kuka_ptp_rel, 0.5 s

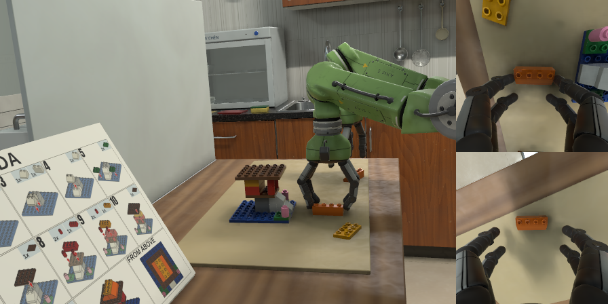R joints 14 -12 18 107 119 149 32, 386 -276 65, 0 0 -100, 29 96 0, 101, tips 18 -60 147, 18 57 147, -18 57 147, -18 -56 147. L joints -34 -8 30 81 134 129 -11, 394 -15 30, 0 0 -100, 100 3 0, 61, tips 18 41 147, 18 -35 147, -18 -32 147, -18 33 147. Torso joints 772. Base. Camera 234 1015 366, 35 -92 -20, -94 -34 -8

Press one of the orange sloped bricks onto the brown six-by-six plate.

R: GRIP(99.6)
R: SET_thumb({thumb_x 0.0, thumb_y 1.5, thumb_z 0.0})
R: SET_index({index_x 0.0, index_y 1.0, index_z 0.1})
R: SET_middle({middle_x 0.0, middle_y 1.0, middle_z 0.1})
R: SET_ring({ring_x 0.0, ring_y -2.1, ring_z 0.1})
L: PTP_REL {A1 0.00, A2 -0.29, A3 0.85, A4 0.19, A5 -0.82, A6 1.26, A7 -0.81}
L: GRIP(42.5)
L: SET_thumb({thumb_x 0.0, thumb_y -23.6, thumb_z -6.8})
L: SET_index({index_x 0.0, index_y 32.9, index_z -15.0})
L: SET_middle({middle_x 0.0, middle_y 34.4, middle_z -15.2})
L: SET_ring({ring_x 0.0, ring_y -34.7, ring_z -15.2})
